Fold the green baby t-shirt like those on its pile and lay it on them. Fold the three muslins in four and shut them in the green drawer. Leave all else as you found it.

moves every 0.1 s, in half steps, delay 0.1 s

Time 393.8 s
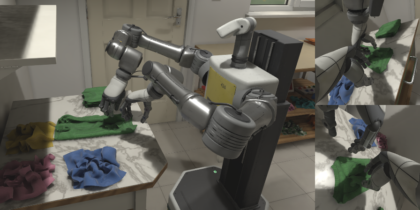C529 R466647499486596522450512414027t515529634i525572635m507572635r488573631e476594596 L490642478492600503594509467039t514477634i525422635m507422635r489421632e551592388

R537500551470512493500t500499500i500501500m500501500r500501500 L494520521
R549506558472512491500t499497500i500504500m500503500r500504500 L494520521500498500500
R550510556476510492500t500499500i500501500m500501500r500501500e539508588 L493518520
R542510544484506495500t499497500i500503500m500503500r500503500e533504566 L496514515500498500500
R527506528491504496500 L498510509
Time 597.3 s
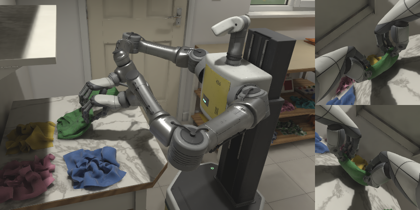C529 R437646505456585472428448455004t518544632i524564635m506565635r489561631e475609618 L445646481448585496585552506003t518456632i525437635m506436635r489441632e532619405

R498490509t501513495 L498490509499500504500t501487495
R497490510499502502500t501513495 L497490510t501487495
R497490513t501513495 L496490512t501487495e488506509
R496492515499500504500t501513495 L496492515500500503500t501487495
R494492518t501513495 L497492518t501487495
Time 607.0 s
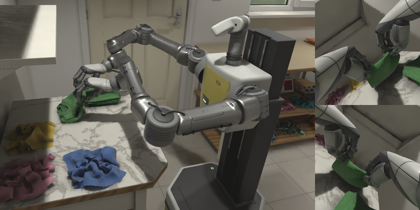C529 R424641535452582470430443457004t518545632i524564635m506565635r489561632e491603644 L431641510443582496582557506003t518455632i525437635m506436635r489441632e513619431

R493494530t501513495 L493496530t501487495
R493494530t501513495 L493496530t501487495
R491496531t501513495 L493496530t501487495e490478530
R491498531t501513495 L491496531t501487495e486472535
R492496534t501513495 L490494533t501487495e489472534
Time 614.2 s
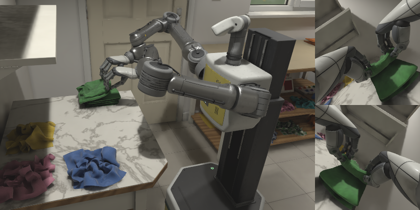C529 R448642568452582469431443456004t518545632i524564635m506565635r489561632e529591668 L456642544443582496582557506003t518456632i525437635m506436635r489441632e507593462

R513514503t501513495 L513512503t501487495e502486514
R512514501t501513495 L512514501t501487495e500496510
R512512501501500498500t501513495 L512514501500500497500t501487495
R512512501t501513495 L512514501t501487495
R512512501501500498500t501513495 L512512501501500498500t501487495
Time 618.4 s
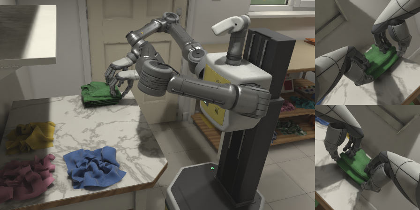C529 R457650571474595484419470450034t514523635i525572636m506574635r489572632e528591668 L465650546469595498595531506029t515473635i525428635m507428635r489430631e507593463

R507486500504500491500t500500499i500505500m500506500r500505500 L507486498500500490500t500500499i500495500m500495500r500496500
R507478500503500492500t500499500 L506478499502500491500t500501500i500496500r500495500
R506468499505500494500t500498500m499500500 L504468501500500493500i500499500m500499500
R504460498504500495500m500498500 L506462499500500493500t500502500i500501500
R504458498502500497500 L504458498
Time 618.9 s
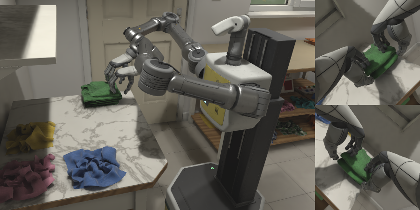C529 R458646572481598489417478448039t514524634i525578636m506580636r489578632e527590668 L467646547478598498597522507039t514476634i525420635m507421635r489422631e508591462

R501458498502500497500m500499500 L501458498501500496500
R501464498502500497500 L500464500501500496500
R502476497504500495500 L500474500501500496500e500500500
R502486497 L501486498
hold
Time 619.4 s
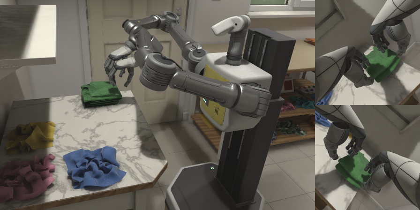C529 R459637572485598491416483448038t514524634i525578636m506578635r489578632e526590667 L467637547482598499598518507038t514476634i525422635m507422635r489422631e509587462

hold
hold
R503496492 L504496491501500498500
R503492482501500498500 L505492481500500497500
R505484464502500497500e460498480 L505486464501500496500
R505478448505500494500 L507480448500500493500
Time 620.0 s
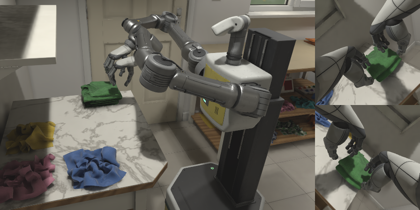C529 R459636571486599492416484448038t514524634i525578636m506578635r489578632e524590666 L467636545484599499598516507038t514477634i525422635m507422635r489422631e509587460

R507472435505500494500 L508474430500500490500
R508472428504500491500 L510472424500500490500
R509472426504500491500 L511472420501498488500
R509476426504500491500 L512474421501498488500
R510478427506500492500 L512478421501500488500
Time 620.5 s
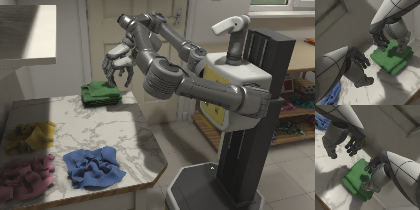C529 R460630555493600495415492447038t514524634i525578636m506578635r489578632e506589655 L469630528491600499599509507038t514477634i525422635m507422635r489422631e514585444

R512482431506500492500e439486431 L514482423500500490500
R514486433505498494500e448486433 L515488421500500490500
R513490434504496495500e454488435 L516490419499502492500
R514492435502496497500 L516494419499502494500
R516494437502496497500 L518492421501502496500
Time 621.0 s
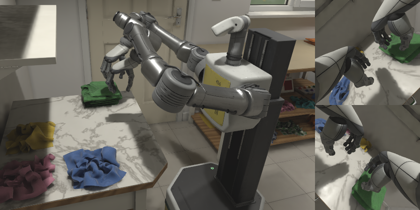C529 R463626537500600500416500446038t514524634i525578636m506578635r489578632e491586637 L473626508500600500600500507038t514477634i525422635m507422635r489421631e522586426

R516494437502494497500 L518494421501502496500
R516496437502494497500 L518494421498502496500
R516494437501494498500 L518496421498502496500
R515494438501496498500r500501500 L518496421500504497500
R515496438501496498500 L519496419501504496500
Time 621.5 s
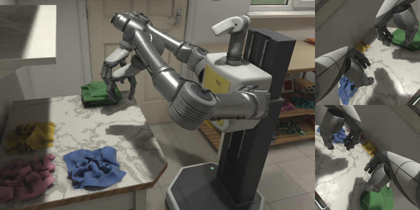C529 R466625521503600502418504442038t514524634i525578636m506578635r489578632e482584621 L477625488504600500600497505038t514477634i525422635m507422635r489421631e534589409

R516496439501494498500 L519496419499502494500
R515494441501494498500 L520496422499502494500
R515496444502496497500 L520496422
R515496444502496497500 L520496422500502497500
R517496442501494498500 L520496422500502497500
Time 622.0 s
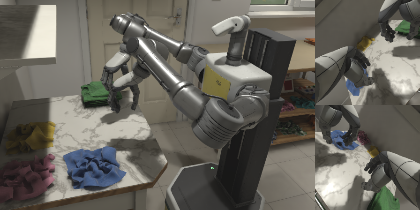C529 R470624505505600505421507439038t514524634i525578636m506578635r489579632e477582605 L481625467507600500600493502038t514477634i525422635m507422635r489421631e549593395

R515498444501494498500e492494441 L520496422499502494500
R516498447501496498500e495494444 L521496420499504494500
R516496447501496498500e495496444 L522496421
R517498448501494496500t500499500i500501500m500501500e497500442 L522498421500502497500t500501500i500499500m500499500r500499500
R516498449501494496500e497502445 L522498421500502497500
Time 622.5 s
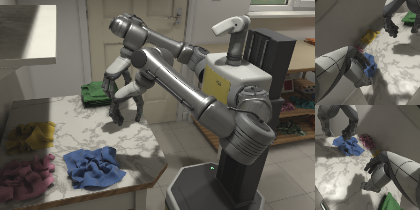C529 R474624489508599507424510436038t514524634i525578636m506578635r489579632e475580586 L487624444510599500599490499038t514477634i525422635m507422635r489421631e568596385

R515498451501496498500 L521498423498502496500
R516498457501496498500 L522496431498502496500
R515498464501496498500 L519498442500502497500
R508498476 L513498460500502497500
R505498486 L508498476
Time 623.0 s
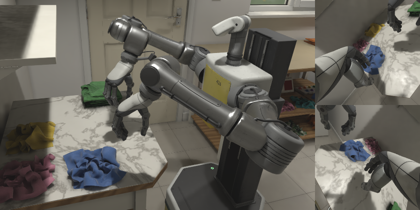C529 R478624477510599510427514433040t514523634i525579636m506579635r489579632e476580575 L492624425513599500599487497040t514477634i525421635m507421635r489421631e581597381

L504496491
R502498501
hold
R502498501500498500500
hold
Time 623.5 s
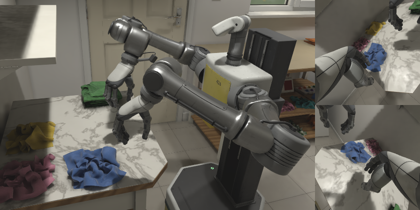C529 R478624476510599509427514433040t514523634i525579636m506579635r489579632e476580574 L493624423514599499599486497040t514477634i525421635m507421635r489421631e581597381

hold
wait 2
R501498506 L502498504
R500498507 L501498506
hold
hold
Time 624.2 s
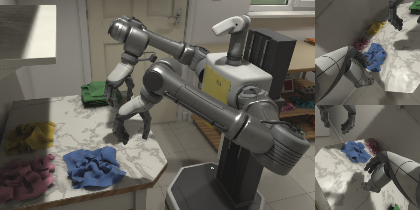C529 R478624476510599510428514432040t514523634i525579636m506579635r489579632e476580575 L493624423514599499599486497040t514477634i525421635m507421635r489421631e581597381

hold
B500501500
B497509500
B491523500
B485538501
B482546501
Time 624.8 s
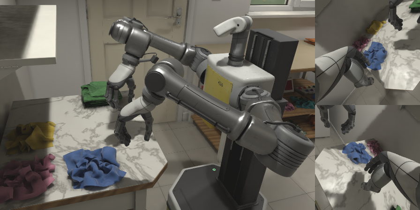C529 R481624473510599509428514432040t514523634i525579636m506579635r489579632e478580571 L496624420515599499599485497040t514477634i525421635m507421635r489421631e584597378

B483546501
B486538501
B491523501
hold
hold
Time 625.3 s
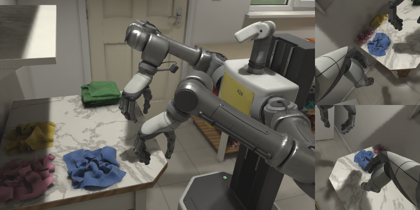C529 R495624455509599510428514432040t514523634i525579636m506579635r489579632e492580554 L510624402514599500599486497040t514477634i525421635m507421635r489421631e597597361

hold
hold
R506498495500500500500
hold
hold
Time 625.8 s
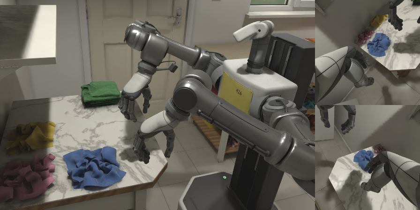C529 R494624456510599510428514432040t514523634i525579636m506579635r489579632e492580554 L510624403514599500599486498040t514477634i525421635m507421635r489421631e598597361

hold
hold
hold
R492500501499504502500
R476502502499508502500
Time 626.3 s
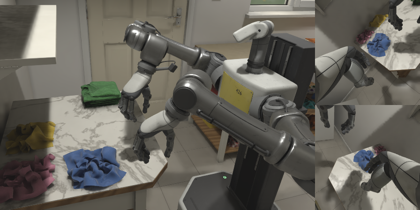C529 R494624456510599509428514432040t514523634i525579636m506579635r489579632e492580554 L509624403514599499599486497040t514477634i525421635m507421635r489421631e598597361

R453508502498516503500
R433512502498522506500
R417516500497528508500
R410518496497532508500i500499500m500499500
R410522496498534509500
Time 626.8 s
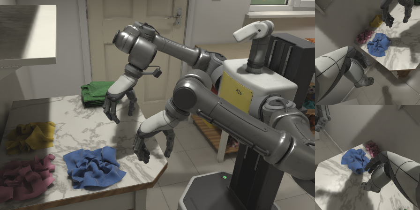C529 R478627455508600506416510446040t514523634i525579636m506579635r489579632e491581554 L509624403514599499599486497040t514477634i525421635m507421635r489421631e598597361

R415522496497534510500
R419522494497534510500
R424522494497534510500
R430524492496534509500
R436524491496534509500t500501500r500499500
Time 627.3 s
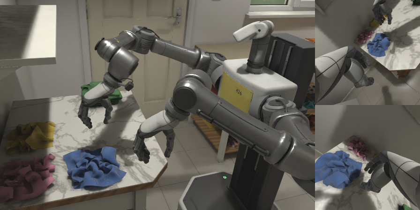C529 R454634453502600502403502477039t514523634i525578636m506578635r489579632e491585545 L509624403514599499599486497040t514477634i525421635m507421635r489421631e598597361

R442526491497534510500
R447526490497534510500
R454526488497534510500
R460526487498536509500
R462528484500536507500
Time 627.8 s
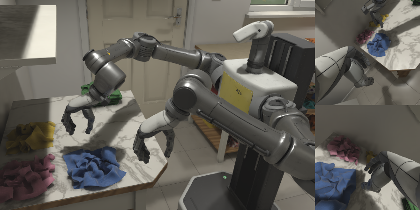C529 R441641450496600501400496504038t514524634i525578636m506578635r489578632e493588535 L509624403514599499599486498040t514477634i525421635m507421635r489421631e598597361

R465530480499536504500
R469532478499536504500
R475534481501536506500
R483532487502532504500
R490530493502530504500
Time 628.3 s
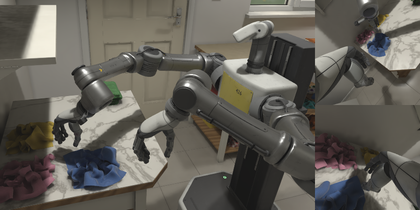C529 R432650444493600503408493537038t514524634i525578636m506578635r489578632e502598511 L509624403514599499599486497040t514477634i525421635m507421635r489421631e598597361

R497528498
R502528501500508503500
R501524506
R502520504499500502500
R503514502
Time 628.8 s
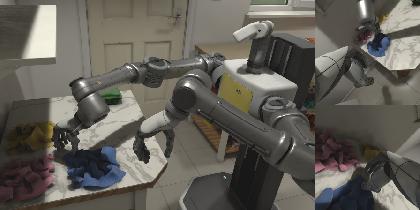C529 R431657444492600504411491545038t514524634i525578636m506578635r489578632e505603504 L509624403514599499599486497040t514477634i525421635m507421635r489421631e598597361

R503506502
hold
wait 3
R504498505
hold
R504498505
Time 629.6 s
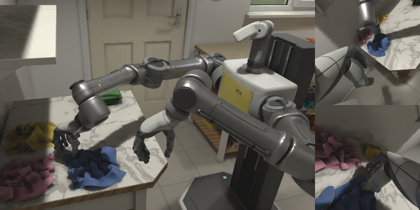C529 R431658443492600504411491545038t514524634i525578636m506578635r489578632e505604505 L509624403514599499599486497040t514477634i525421635m507421635r489421631e598597361

hold
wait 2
R504502505
R504504505
R502504504
R502502504
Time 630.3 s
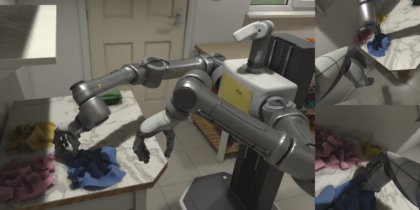C529 R431659444492600504411491545038t514524634i525578636m506578635r489578632e504604505 L509624403514599499599486497040t514477634i525421635m507421635r489421631e598597361

R502502504
R502504504
R502504504
Rt501503500i500496500m500496500r500496500
Rt500504499i499496499m500499499r500494500
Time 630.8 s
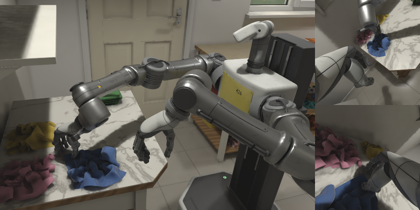C529 R431660444492600504411491545038t514524634i525578636m506578635r489578632e504605505 L509624403514599499599486497040t514477634i525421635m507421635r489421631e598597361

Rt501510498i499493498m500497499r500494500
R504502505t500502500i500499500m500498500r500500499
Rt500502501i500497501m500496501r500498500
Rt500500501m500496501
R502502504i500498500m500499500r500496500
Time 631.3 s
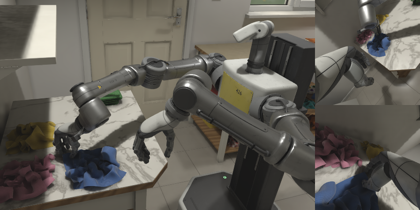C529 R431660444492600504411491545026t515531633i525573635m506574635r489573631e504605506 L509624403514599499599486497040t514477634i525421635m507421635r489421631e598597361

Rt501510498i500494498m500496499r500494500
Rt501515496i499491497m500495498
Rt501512497i499493498m500496499
R502502504t500504499i500497500r500498500
Rt499497501i501501501r500498500
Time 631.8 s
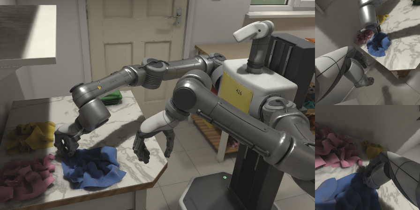C529 R431661444492600504411491545006t518543631i524563633m506568634r489566632e504605505 L509624403514599499599486497040t514477634i525421635m507421635r489421631e598597361

R502500504t498495502i501502501r500498500
R502502504t498494502m500500501r500498500
Rt498494502i500502501
R503504502r500499500
Rt498493502r500499500
hold
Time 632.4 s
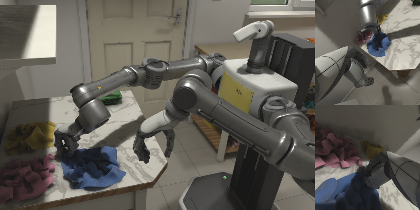C529 R431661444492600504411491545009t517542632i525566635m506568635r489563632e504605505 L509624403514599499599486497040t514477634i525421635m507421635r489421631e598597361

Rt499497501i500498499m500499499r500499500
Rt499500500i500496499m500498499
Rt500505499i499494498m500497499
Rt500511497i499492498m500495499
R502504504t500510497i499493498
R502504504t500509497m500496499r500499500
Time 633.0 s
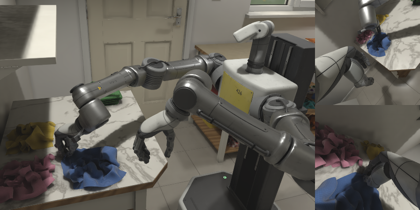C529 R431661444492600504411491545000t518546631i524561634m506564634r489562632e504605505 L509624403514599499599486497040t514477634i525421635m507421635r489421631e598597361

Rt500509497i499493498m500496499r500498500
Rt500510497
Rt500510497m500496499r500498500
Rt500510496i499492497m500495498
Rt500511496i499491497r500498500
R502504504t500511496
Rt500511496
Rt500511496
Rt500511496m500494499
Rt500511496
Rt500511495
Rt501512496i499490497r500499500
Rt501512495
Rt501512495
R503502502t501513495i498490496m499494497r500499500
R505498504500498500500t501513495
R505494504500496500500t501513495
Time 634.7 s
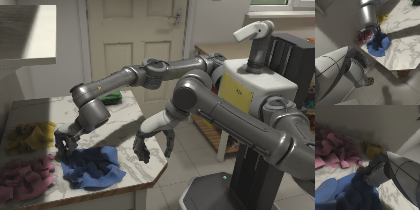C529 R431661444492600504411491545000t518546632i524560635m506563635r489557632e504605505 L509624403514599499599486497040t514477634i525421635m507421635r489421631e598597361

R506486505502496501500t501513495m500494498
R508476503502494501500t501513495
R509470504502494501500t501513495
R511470506500494503500t501513495
R512468507500490503500t501513495
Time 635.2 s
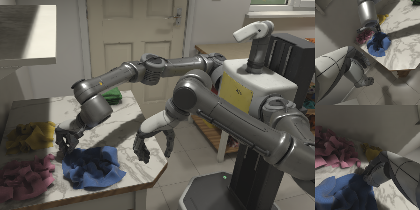C529 R432657444491599505409490541000t518546632i524560635m506562635r489556632e503602508 L509624403514599499599486497040t514477634i525421635m507421635r489421631e598597361

R514466508501484506500t501513495
R519462512503482510500t501514495
R523460515503480510500t501514495
R529456517503480510500t501514495i499489496m500494497
R533454520503480510500t501514495
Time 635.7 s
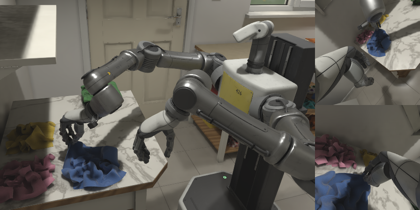C529 R436647446483598505405482527000t518546632i524561635m506563636r489556632e498593519 L509624403514599500599486497040t514477634i525421635m507421635r489421631e598597361

R534452521503482510500t501514494m500493497r500499500
R534456521502484507500t501514494
R527464518502488504500t501514494
R519474512500492503500t501514494
R511486509502496501500t501514494
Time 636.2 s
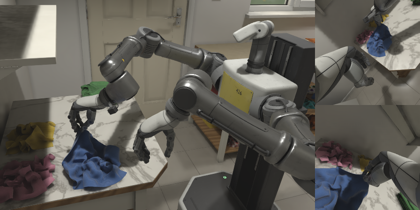C529 R443637450475597503404475513000t518546633i525561635m507563636r489555632e497582531 L509624403514599499599486497040t514477634i525421635m507421635r489421631e598597361

Rt501514494
Rt501514494
Rt501514494
R502496501t501514494
Rt501514494
R506492505499498502500t501514494 L502498504502500501500
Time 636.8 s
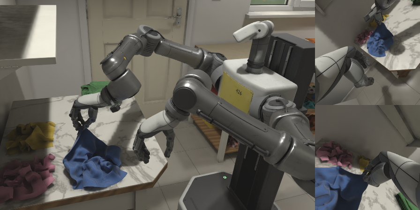C529 R444636451475597504404474512000t518546632i525560635m507562636r489555632e497580532 L509624403514599499599486497040t514477634i525421635m507421635r489421631e598597361

R511486509499496504500t501514494 L502498504503498502500
R519472512500492507500t501514494 L503498502506498505500
R528460516500490507500t501514494 L506496502508496509500
R535448520500488510500t501514494 L506498505511496511500
R541440522499486512500t501514494 L506498505513494513500
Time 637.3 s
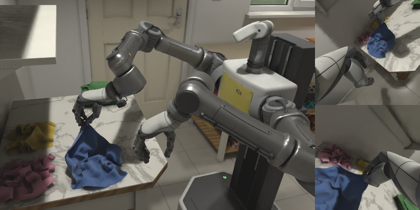C529 R448630453470595502405470506000t518546632i525560635m507562635r489555632e498574538 L510624403509599505600491499040t514477634i525421635m507421635r489421631e602598360

R542438524499484514500t501514494 L505498504516494512500
R539436525500484513500t501514494 L505498504516494512500
R539436525500484513500t501514495 L505500506516494512500
R539436525500484513500t501514495 L505500506515494514500
R539436525500486513500t501514494 L505500506516494512500
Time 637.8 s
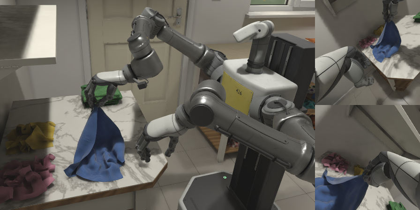C529 R457615458459591496409459494000t518546632i525560635m507562635r489555632e501565548 L510624404499599517600500503040t514477634i525421635m507421635r489421631e610599359

R537436524499488512500t501514494 L504498505516494512500
R536436525497490510500t501514494 L502498507516494509500
R536436525497490510500t501514494 L502498507514494508500
R535434527497490510500t501514494 L501500508514494508500
R538434526497492510500t501514494 L504500508514494508500
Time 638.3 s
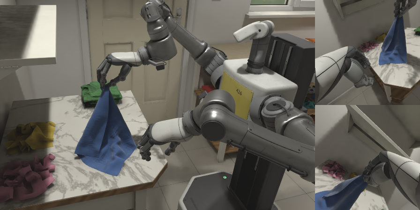C529 R467597464449586489416448484000t518546632i525560635m507562636r489555632e507554561 L510624406488594531599510510040t514477634i525421635m507421635r489421631e619600358

R538434526498492509500t501514494 L503498510515494507500
R535436527498492509500t501514494 L503498510515494507500
R531434526497492510500t501515494 L501500511515494507500
R531434526497492510500t501515494 L501500511514494508500
R527432523497490510500t501515494 L503500510514494508500
